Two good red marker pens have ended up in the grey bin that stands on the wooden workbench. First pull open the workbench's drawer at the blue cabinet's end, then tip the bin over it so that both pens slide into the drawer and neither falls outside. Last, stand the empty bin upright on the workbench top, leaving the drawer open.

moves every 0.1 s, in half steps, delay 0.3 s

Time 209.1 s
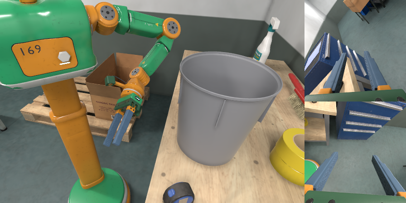C538 R398546290547575452457472414080e336525348 L479596323476533409435565540040e518547412

L535584564511470477500
L537580569511470477500
L540576569512470476500
L544568567508470477500
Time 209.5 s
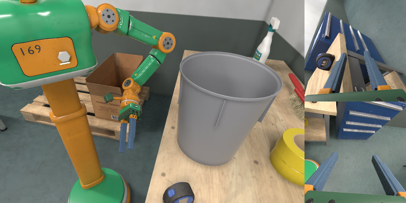C538 R398546291547575453457472414080e336525348 L486616335503539408440575530040e514557412

L549562567505470477500
L558554561502468480500
L562546554500466483500
L542530535501476490500
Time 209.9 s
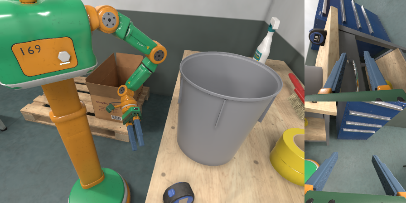C538 R398546291547575453457472414080e336525348 L495632349530540413449583521040e507567413

L516512512
hold
L501500499500498500500
hold
